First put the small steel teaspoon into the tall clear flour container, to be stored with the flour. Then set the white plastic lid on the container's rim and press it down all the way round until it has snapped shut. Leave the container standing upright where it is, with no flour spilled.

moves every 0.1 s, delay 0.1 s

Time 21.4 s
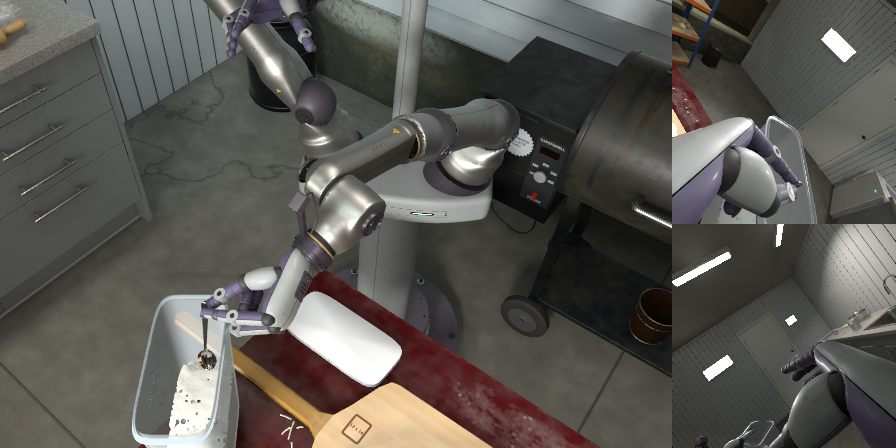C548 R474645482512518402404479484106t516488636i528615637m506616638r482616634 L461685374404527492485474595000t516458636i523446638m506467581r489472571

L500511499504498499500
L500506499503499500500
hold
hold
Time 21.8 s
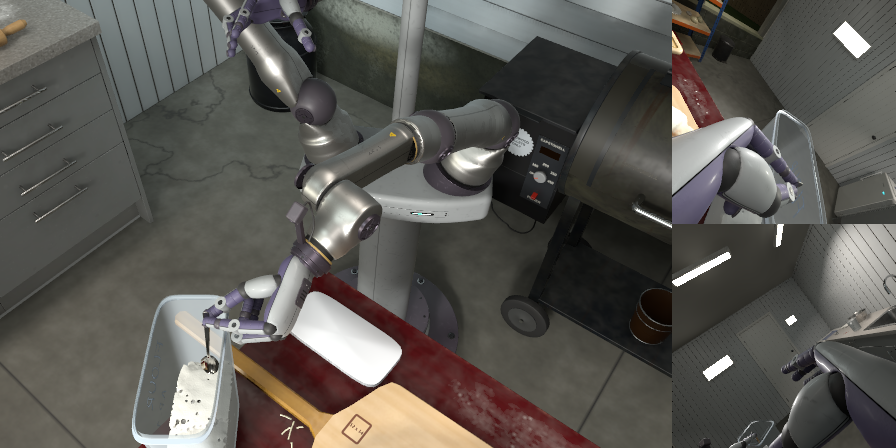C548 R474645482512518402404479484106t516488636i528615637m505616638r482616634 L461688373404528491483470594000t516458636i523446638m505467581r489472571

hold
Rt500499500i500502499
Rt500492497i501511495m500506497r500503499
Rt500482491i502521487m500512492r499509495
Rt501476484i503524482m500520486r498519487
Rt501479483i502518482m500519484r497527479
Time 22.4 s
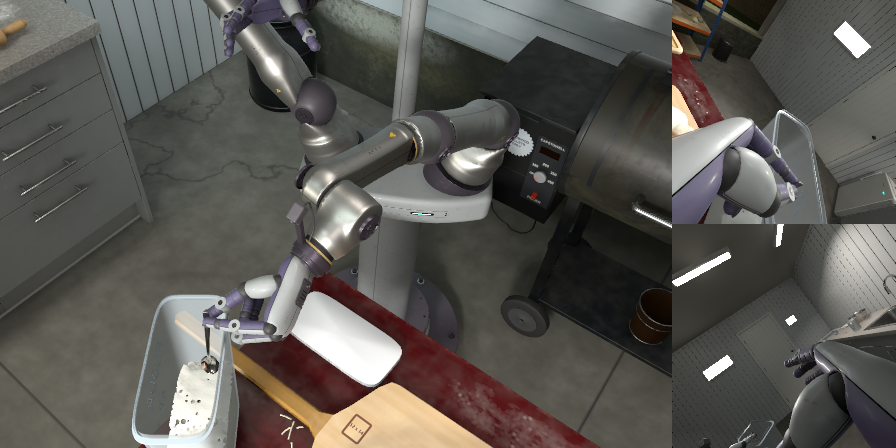C548 R474645482512518402404479484106t517471627i531635626m506628630r481626628 L461688373404528491483470594000t516458636i523446638m505467581r489472571

Rt498489489m500517485r498517485
Rt499494494
Rt500498497r500503496
hold
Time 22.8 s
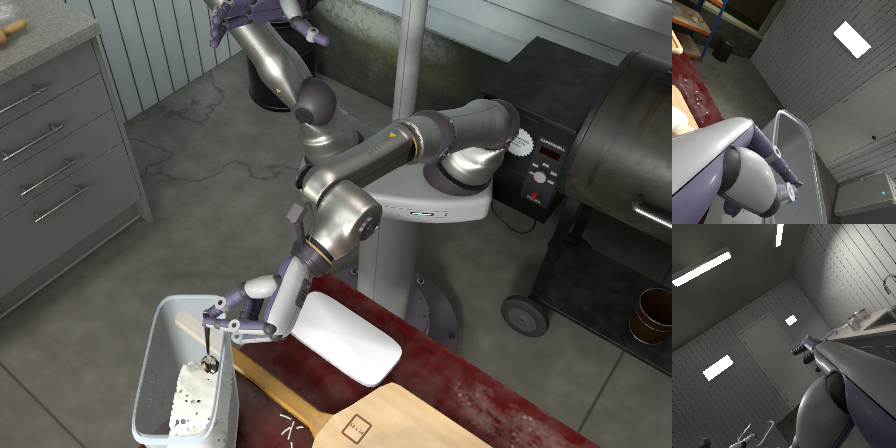C548 R474645482512518402404479484106t516460617i532644614m505645615r479644613 L461688373404528491483470594000t516458636i523446638m505467581r489472571

Rt500505504i500499501m500499501r500499501 Lt504486496i499514494m500501498
Rt500509509i499494507m500493507r501492508 Lt502494498i500506497m500500499
Rt500510509i499489511m500488511r501489511 Lt500501500i500500499m500499500
Rt500512508i499488511m500488511r501488510 Li500499500m500500499
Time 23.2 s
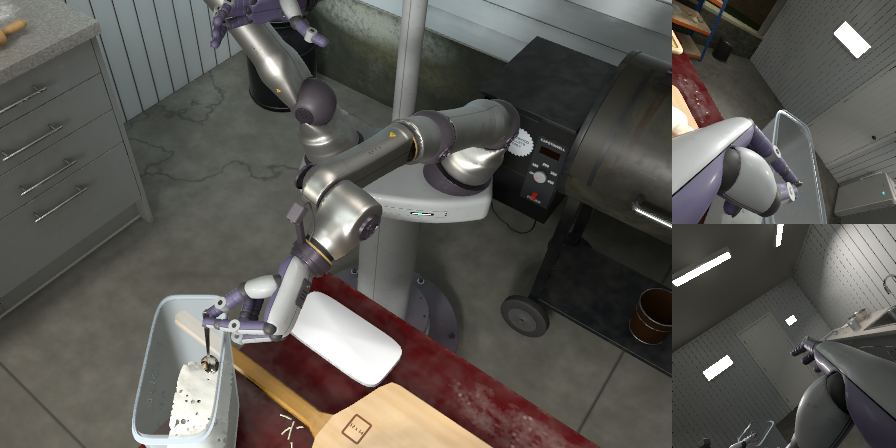C548 R474645482512518402404479484106t517467624i531638621m505639622r480638619 L461688373404528491483470594000t516458637i523445638m506467581r489472571

Rt500510506i498487510m500488510r501489509 Lt500502500i500499500m500500499
Rt500505504i500497501m500500499r500495503 Lt500502500i500498500
Rt500495497i500499500m500501499r500499500 Lt500504500i500497500
Rt500496497i500497502m500497502r500498501 Lt500509500i501489500m500500507r500499508
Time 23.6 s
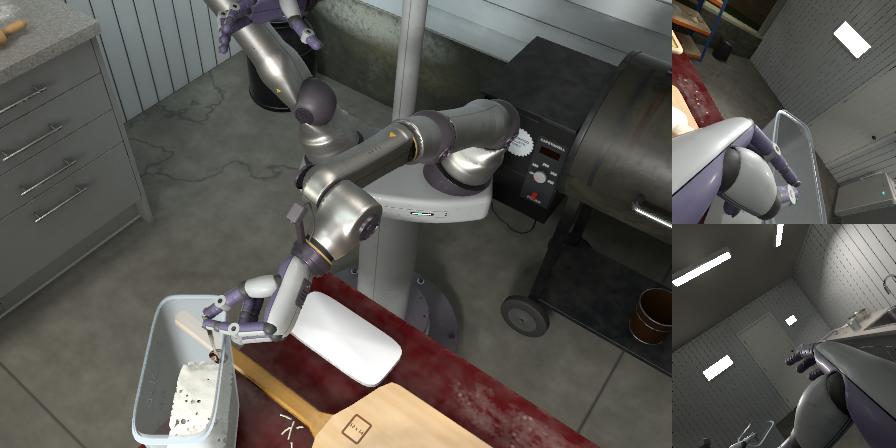C548 R474645482512518402404479484106t517474629i530630627m505632627r481629625 L461688373404528491483470594000t516461637i523442638m506467580r489472571

Rt500499498i500497503m500496504 Lt500507500i501489500m500498510r500499511
Rt500502501i500497503m500495504r500498502 Lt501503500m500497510r500499512
Rt500503502 Lm500498509r500498509
Rt500506504i500496502m500498501 Lt500499500m500499507r500498506
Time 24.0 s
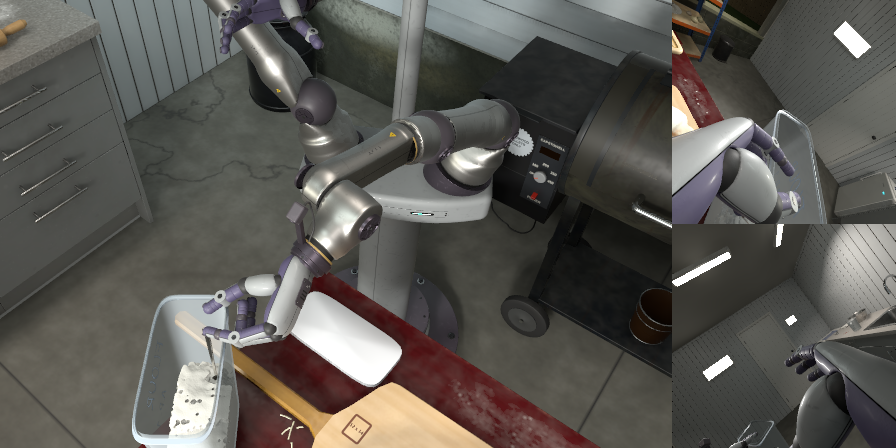C548 R474645482512518402404479484106t517474628i530626631m505627632r481627627 L461688373404528491483470594003t517467637i524431638m506464592r489471584

Rt500516505i499490503m500494501 Lm500499506r500498504
R504507494502499501500t500501501i500500499m500500499 L506492500499500499500
R509516485505497504500m500502499 L513482499497501499500
R514525476509495506500 L522478497493503496500m500500501
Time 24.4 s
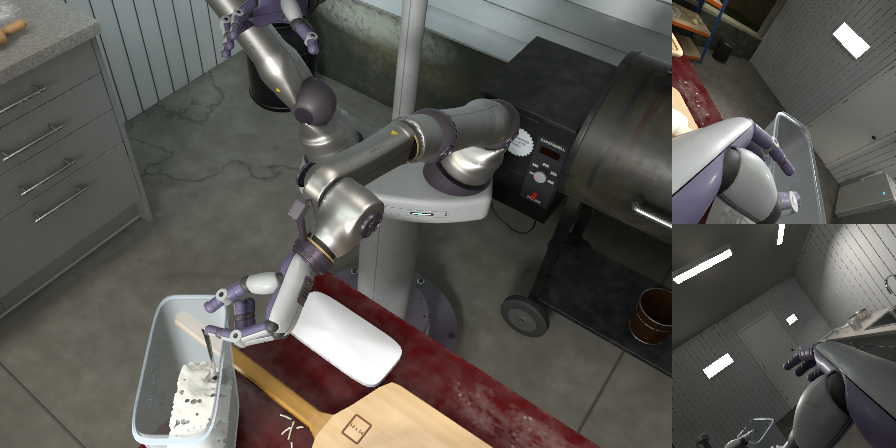C548 R477648479514522403405476481106t517480631i529623631m506625631r481627627 L464685373404528491483472595003t516467637i524431638m506464598r489469588

R516533469512493506500m500501500 L528483495490506491500
R518537466513492506500t500499499i500501500 L531488494488508489500
R517538466512492506500 L529492494488508489500
R517538467512491506500 L529493494488508489500
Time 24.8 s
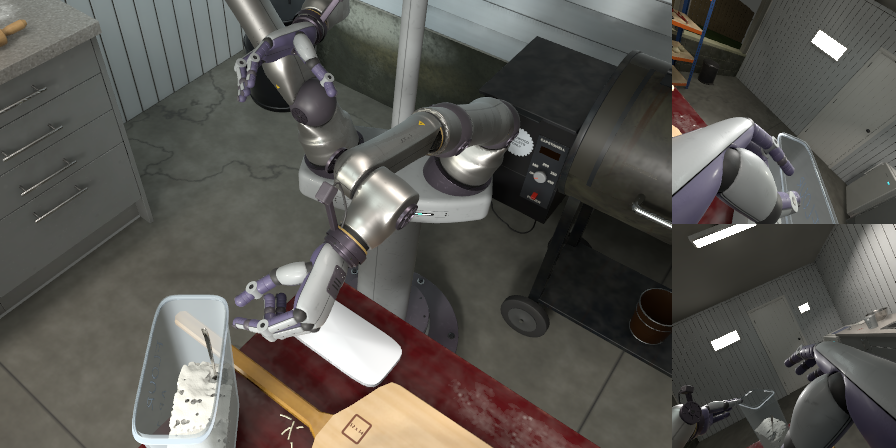C548 R484664465521539411410472467106t517477630i530625631m505626631r481627627 L477680371409541494490491599003t516467637i524431638m505464599r489469588

R516539466512491506500 L529495495487509489500
R516538466512491506500 L530495495487509489500
R516538466512490506500 L530495496487508489500
R515539465512490505500 L529496496487508490500
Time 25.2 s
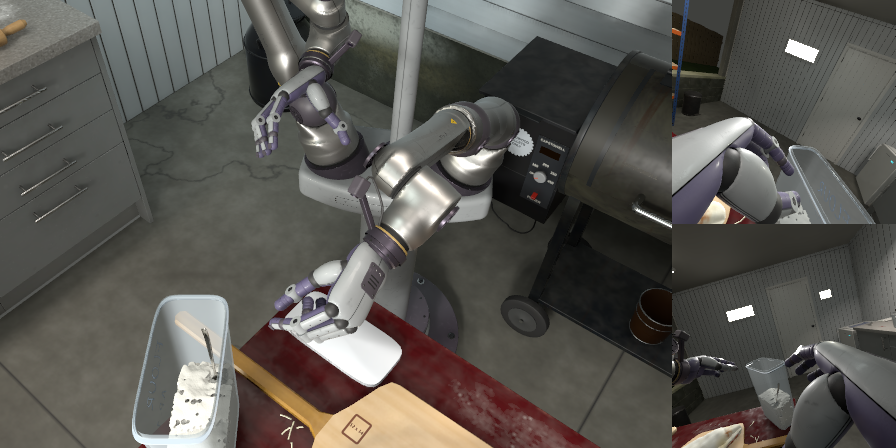C548 R492682451528557423419471449106t517477630i530626631m505626631r481627627 L490678369417555496502511599003t516467637i524431638m506464599r489469588

R514539466511490505500 L530496496487509490500
R514540465511489505500 L530498496487509490500
R514540465510489504500 L530497497487509490500
R514541466509489504500 L530497498487508490500
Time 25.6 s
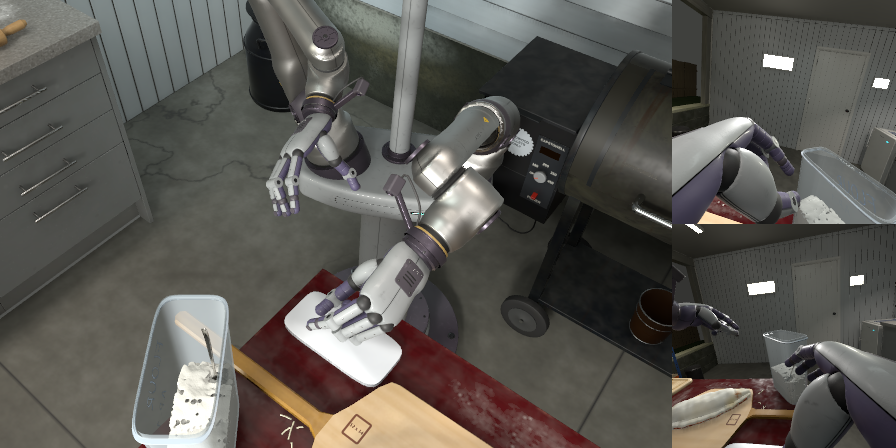C548 R499700436535571438430475433106t517477630i530626631m506626631r481627627 L504677368426567494518529594003t516467637i524431638m505464599r489469588

R513541466509489504500 L530498498487508490500
R512541467508489504500 L530498498487509490500
R512543466508489504500 L530499497487509490500
R513542468507489503500 L530499499487508491500
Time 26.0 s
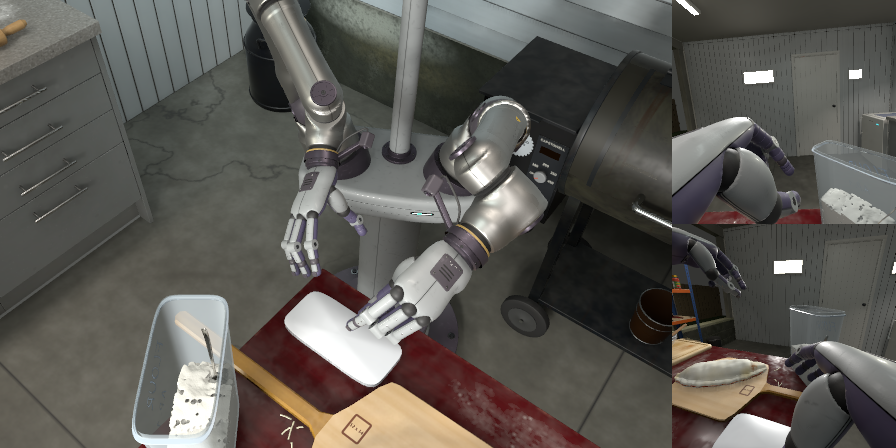C548 R504719422539580455444481419106t517477629i530626631m505626631r481627627 L517677367436576488534543584003t516467637i524431638m506464599r489469588

R513543468506488503500 L530499499486508491500
R510542472505489502500 L528499499487508491500
R507540478503492502500 L526500499489507492500
R505533486502495501500 L520499500491506494500
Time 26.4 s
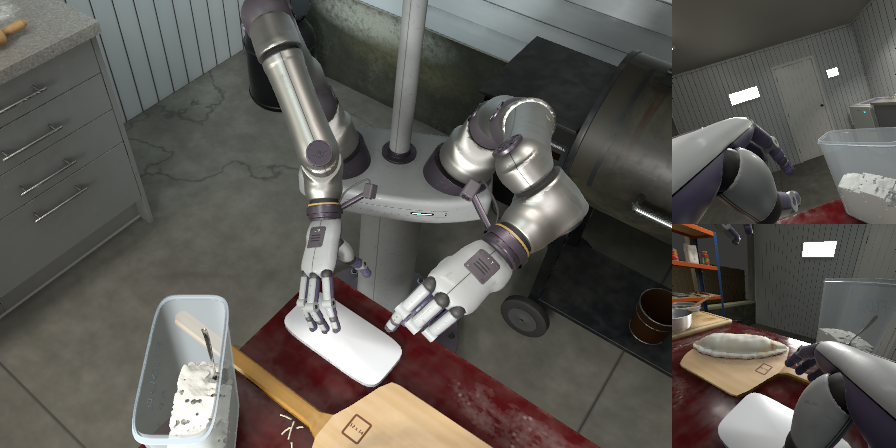C548 R509738411542585468458486410106t517477629i530626631m505626631r481627627 L530676366445581479549552570003t516467637i524431638m505464599r489469588

R503525493 L515499500493504496500
R500515498 L507500501496503497500
hold
L500501500
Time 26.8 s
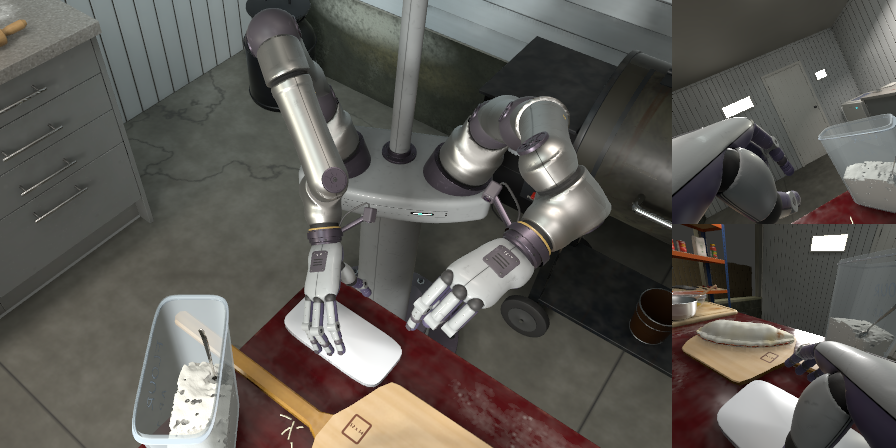C548 R510745410542585469460487409106t517477629i530626631m506626631r481627627 L534676366448582476555554564003t516467637i524431638m506464599r489469588

hold
hold
hold
hold
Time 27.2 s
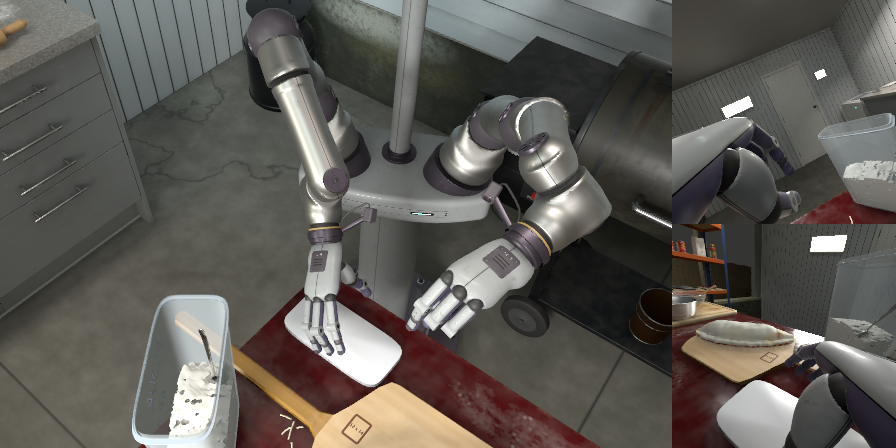C548 R510745410542585469460487409106t517477629i530626631m506626631r481627627 L534676366448582476555554564003t516467637i524431638m506464599r489469588

hold
hold
hold
hold
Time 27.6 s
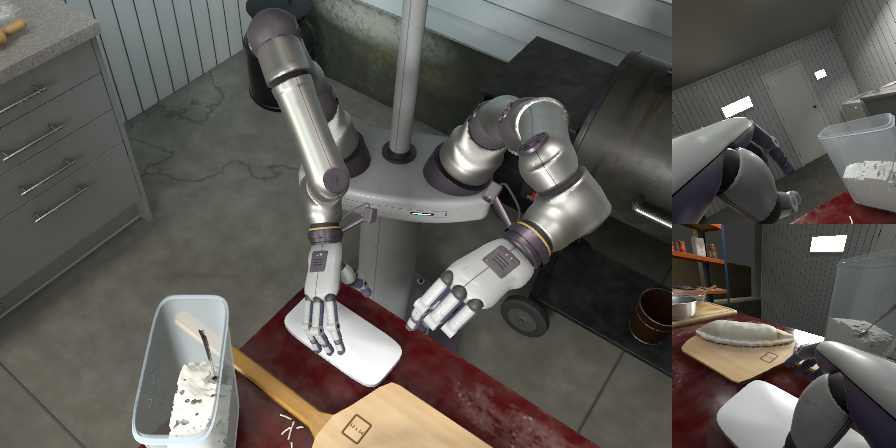C548 R510745410542585469460487409106t517477629i530626631m505626631r481627627 L534676366448582476555554564003t516467637i524431638m505464599r489469588

hold
R498509498
R496519497
R496522497501500500500
